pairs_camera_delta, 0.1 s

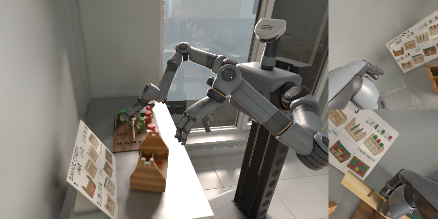R -176 89 1244, -2 89 45, -98 6 -16, 1, tips 17 38 123, 24 56 125, 6 55 125, -13 42 57. L 103 81 765, -2 89 45, 90 -17 39, 96, tips 17 13 122, 29 -106 123, 6 -107 125, -18 -107 121. Camera 811, 2 -89 -45

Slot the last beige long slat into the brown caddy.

R: position x=+17 y=+2 z=-51 rotation rx=+0.0 ry=-0.1 rz=+0.0 grip=-1 thumb thumb_x=+2 thumb_y=+16 thumb_z=-6 index index_x=-1 index_y=-8 index_z=-3 middle middle_x=+0 middle_y=-7 middle_z=-4 ring ring_x=+0 ring_y=-1 ring_z=+0 | L: position x=+1 y=+0 z=+0
